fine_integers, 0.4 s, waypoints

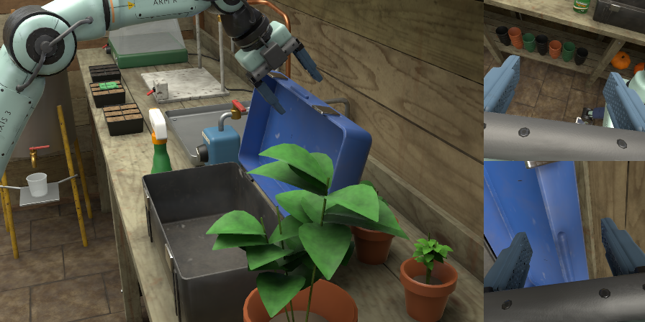R 52 -769 325, 0 -59 -81, 0 -81 59, 78. L 278 77 434, 15 -81 -57, -99 -14 -6, 94. Camera -922 -366 647, 88 -27 -40, -30 -95 -3
5216,-76944,32467,25123,64,41,7805,27819,7748,43407,17662,-15753,9815,9400

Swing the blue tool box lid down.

5303,-78983,29418,26759,-6,-1,7805,27824,7677,43408,17666,-15758,9810,9400
